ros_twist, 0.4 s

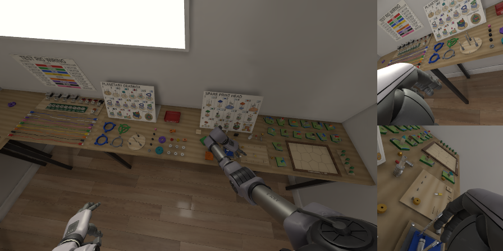R 408 -461 71, -5 -7 -100, -67 -74 8, 37, tips 14 16 124, 23 75 126, 5 61 124, -20 145 98, -40 102 103. L 369 320 271, 0 0 -100, -100 0 0, 96, tips 15 12 123, 26 -105 124, 5 -106 125, -16 -106 122, -40 -102 103. Base. Head -28 58. Camera 221 -32 961, 47 -25 -85, -47 -88 0

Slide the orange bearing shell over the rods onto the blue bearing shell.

right_twist: {linear: {x: 0.000, y: -0.002, z: 0.121}, angular: {x: 0.00, y: 0.00, z: 0.00}}
right_gripper: {position: 0.037}
right_thumb: {thumb_x: 0.000, thumb_y: 0.000, thumb_z: 0.000}
right_index: {index_x: 0.000, index_y: 0.000, index_z: 0.000}
right_middle: {middle_x: 0.000, middle_y: 0.000, middle_z: 0.000}
right_ring: {ring_x: 0.000, ring_y: 0.000, ring_z: 0.000}
right_little: {little_x: 0.000, little_y: 0.000, little_z: 0.000}
left_twist: {linear: {x: 0.000, y: 0.000, z: 0.000}, angular: {x: 0.00, y: 0.00, z: 0.00}}
left_gripper: {position: 0.096}
left_thumb: {thumb_x: 0.000, thumb_y: 0.000, thumb_z: 0.000}
left_index: {index_x: 0.000, index_y: 0.000, index_z: 0.000}
left_middle: {middle_x: 0.000, middle_y: 0.000, middle_z: 0.000}
left_ring: {ring_x: 0.000, ring_y: 0.000, ring_z: 0.000}
left_little: {little_x: 0.000, little_y: 0.000, little_z: 0.000}
cmd_vel: {linear: {x: 0.000, y: 0.000}, angular: {z: 0.000}}
head: {pan: 0.00, tilt: 0.00}
